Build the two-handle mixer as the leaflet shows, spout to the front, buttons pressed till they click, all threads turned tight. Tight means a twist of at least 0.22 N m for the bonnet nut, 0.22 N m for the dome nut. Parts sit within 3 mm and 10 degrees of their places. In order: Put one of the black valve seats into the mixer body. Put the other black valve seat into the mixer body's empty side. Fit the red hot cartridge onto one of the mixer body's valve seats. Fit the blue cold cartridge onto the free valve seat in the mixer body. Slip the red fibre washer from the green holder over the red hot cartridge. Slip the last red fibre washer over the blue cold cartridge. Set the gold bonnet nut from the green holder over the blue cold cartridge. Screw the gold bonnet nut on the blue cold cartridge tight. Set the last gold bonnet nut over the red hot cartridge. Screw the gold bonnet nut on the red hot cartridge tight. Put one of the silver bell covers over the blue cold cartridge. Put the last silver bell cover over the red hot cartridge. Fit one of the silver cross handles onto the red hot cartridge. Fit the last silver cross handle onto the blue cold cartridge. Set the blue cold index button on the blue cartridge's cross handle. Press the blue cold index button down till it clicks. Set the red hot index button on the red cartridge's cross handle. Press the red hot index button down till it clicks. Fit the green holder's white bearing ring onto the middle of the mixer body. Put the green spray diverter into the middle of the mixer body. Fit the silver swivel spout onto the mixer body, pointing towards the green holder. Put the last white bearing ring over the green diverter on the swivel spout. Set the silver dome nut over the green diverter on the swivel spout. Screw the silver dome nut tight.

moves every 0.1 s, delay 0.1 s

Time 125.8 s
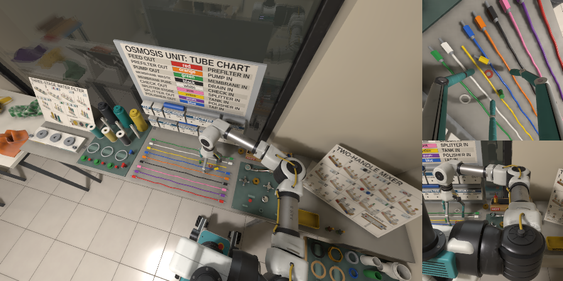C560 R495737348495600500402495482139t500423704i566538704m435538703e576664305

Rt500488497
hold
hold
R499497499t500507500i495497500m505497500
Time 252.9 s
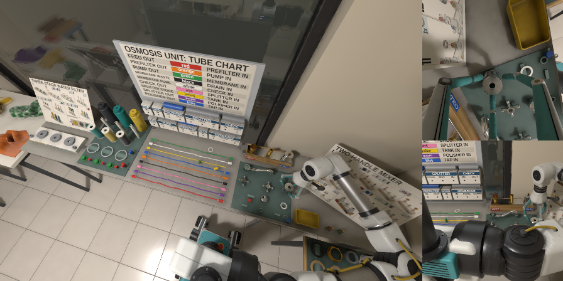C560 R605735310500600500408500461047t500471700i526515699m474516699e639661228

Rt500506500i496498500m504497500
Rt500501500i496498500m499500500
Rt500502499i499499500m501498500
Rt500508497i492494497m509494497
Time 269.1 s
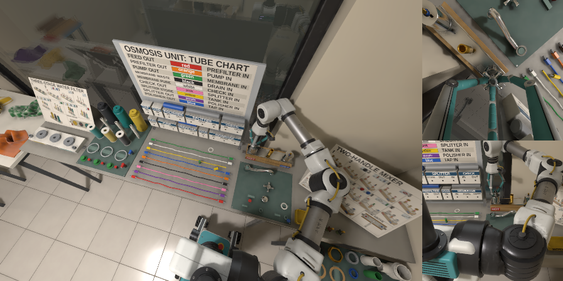C560 R562718369500600500400500500015t500483699i516508700m494503699e603653290

R499499500t500501500i500500501m500500499
Rt500499500i501501500m499500500
Rt500498500i501501500m499501500
Rt500498500i502501499m498501500
Rt500497500m497502500
Rt500495500i504502500m491506500
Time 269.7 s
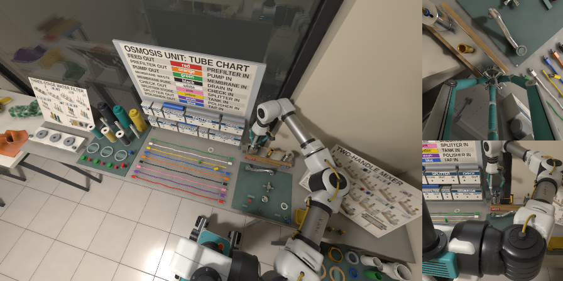C560 R562718369500600500400500500023t500479699i519510700m491505699e603653290

Rt500497500i502501500m489507500
Rt500499500i501501500
Rt500501500i499500500
R498492499
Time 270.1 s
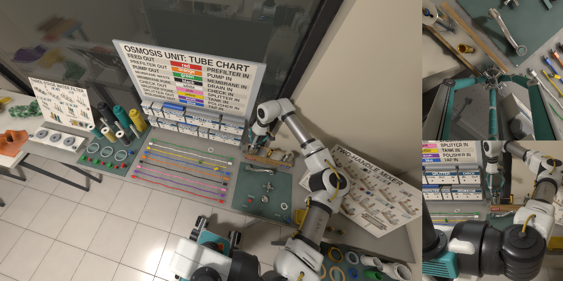C560 R562718369500600500400500500033t500477699i520511700m481511699e603653290

R498480499
R500472493
R504470482
R509479466500501500500
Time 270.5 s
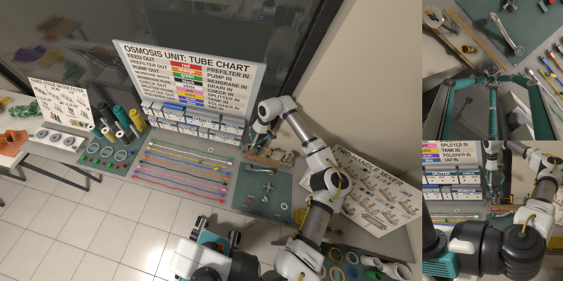C560 R562711367500600500400500500033t500477699i520511700m480511699e604650289

R514491451
R517504440500502500500
R519514435
R519520434
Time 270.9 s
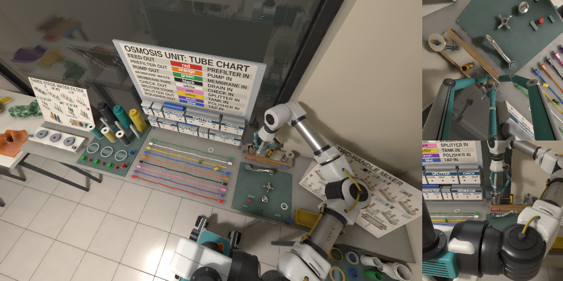C560 R568712348500600501400500502033t500477699i520511700m480511699e617651277

R518524435499501500500
R517527436499502500500t500498500i501501500m498501500
R517529437
R516531440499502500500e528513448
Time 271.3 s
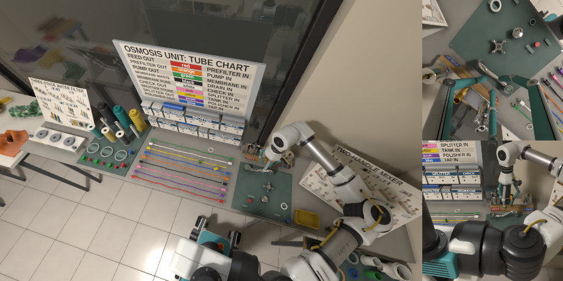C560 R573720330500600501400500503035t500476699i520512700m479512699e629656261

R514532446
R511530457
R506526472499501500500
R503519485
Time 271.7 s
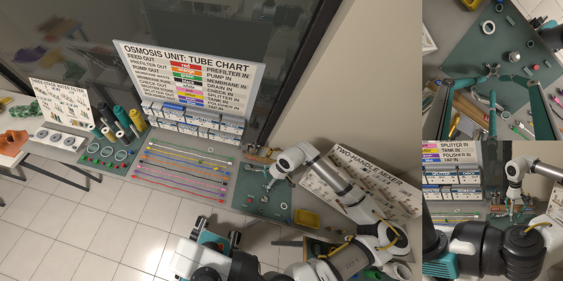C560 R578731315500600500400500504036t500475699i521512700m479512699e634660248

R500511494
hold
R499500499500500500500
R499499499
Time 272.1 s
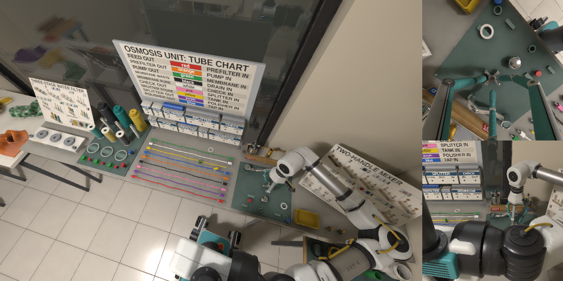C560 R578733314500600500400500505036t500475699i521512700m479512699e635661246

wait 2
R498505500
R498511500
R499516500500501500500
R499516500
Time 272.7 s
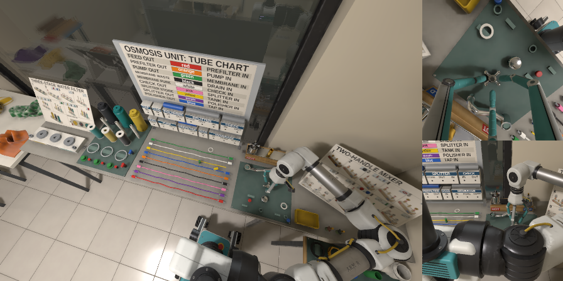C560 R578735314500600500400500505036t500475699i521512700m479512699e635663246

R499515500
R499513499
hold
R499504500
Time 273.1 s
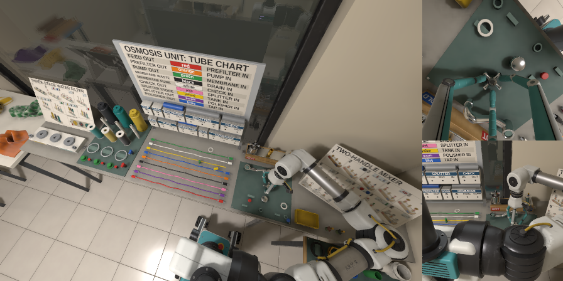C560 R578740314500600500400500506036t500475699i521512700m479512699e635665246

hold
hold
hold
Rt500505500i495497500m504498500
